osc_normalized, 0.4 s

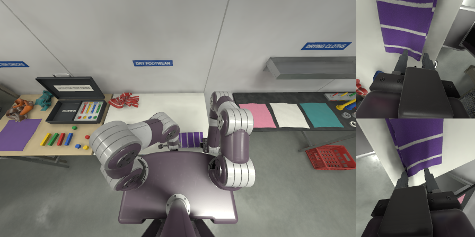R 288 -193 897, 40 0 -92, 92 0 40, 45. L 279 26 895, 26 0 -97, -97 1 -26, 40. Base. Head 0 60. Camera 9 -1 1762, 50 0 -87, 0 -100 0

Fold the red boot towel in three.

[-0.040, -0.017, 0.173, 0.002, 0.131, -0.001, 0.05, 0.010, 0.028, 0.172, 0.001, 0.160, 0.000, 0.04, 0.000, 0.000, 0.000, 0.000, 0.000]
